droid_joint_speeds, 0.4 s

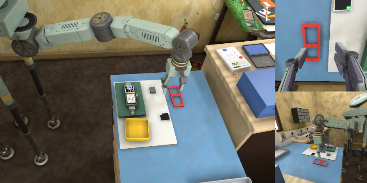R joints -8 108 90 39 79 104 45, 885 -141 67, 1 0 -100, -97 -23 -1, 60. Torso joints 569. Camera 738 -823 853, 0 63 -78, 99 9 7

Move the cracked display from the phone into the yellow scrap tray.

[-0.58, 0.14, -0.28, 1.27, -0.28, -0.04, -0.77, 0.64, 0.000]
